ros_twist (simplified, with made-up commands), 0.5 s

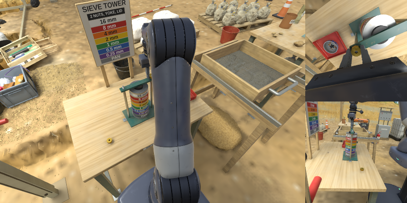R 531 -216 276, -1 0 -100, 21 98 0, 27. Base. Camera 7 111 779, 55 -35 -76, -54 -84 0

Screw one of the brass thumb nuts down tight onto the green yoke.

twist: {linear: {x: -0.001, y: -0.001, z: 0.000}, angular: {x: 0.01, y: 0.01, z: 0.59}}
gripper: {position: 0.042}
cmd_vel: {linear: {x: 0.000, y: 0.000}, angular: {z: 0.000}}
